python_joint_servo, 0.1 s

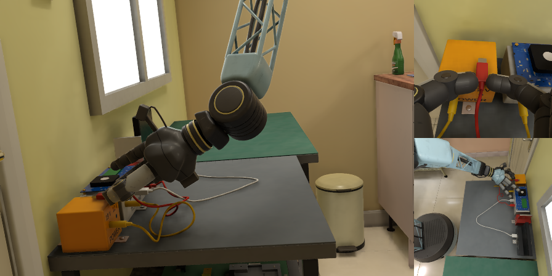R joints 16 80 32 81 27 -52 47, 1010 -18 886, 83 -29 -47, -32 -95 0, 8, tips 0 -18 158, 30 103 173, 0 14 160, -30 126 155. Torso joints 684. Camera 1006 782 1126, -22 -96 -20, -97 24 -10
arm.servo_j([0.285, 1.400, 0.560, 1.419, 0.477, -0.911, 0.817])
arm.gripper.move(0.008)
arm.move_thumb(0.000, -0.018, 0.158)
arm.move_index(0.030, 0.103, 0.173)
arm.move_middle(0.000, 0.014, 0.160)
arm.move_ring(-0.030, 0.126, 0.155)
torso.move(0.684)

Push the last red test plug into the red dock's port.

arm.servo_j([0.284, 1.404, 0.559, 1.418, 0.477, -0.910, 0.816])
arm.gripper.move(0.004)
arm.move_thumb(0.000, -0.015, 0.158)
arm.move_index(0.030, 0.122, 0.159)
arm.move_middle(0.000, 0.013, 0.160)
arm.move_ring(-0.030, 0.124, 0.156)
